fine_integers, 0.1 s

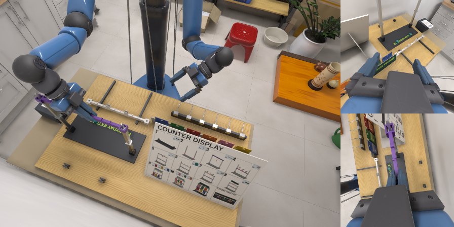R 725 -38 1165, 8 50 -87, 99 -16 0, 9. L 508 240 1111, 46 -69 -56, -83 -55 0, 94. Base. Camera 985 257 1763, -48 -4 -88, -18 98 5
72542,-3814,116513,-20921,-17764,-5578,896,50791,23955,111061,21451,-11512,11451,9400,0,0,0

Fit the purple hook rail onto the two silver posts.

72575,-3807,115972,-20929,-17769,-5569,0,50765,23957,111070,21438,-11518,11477,9400,-2,-10,-3
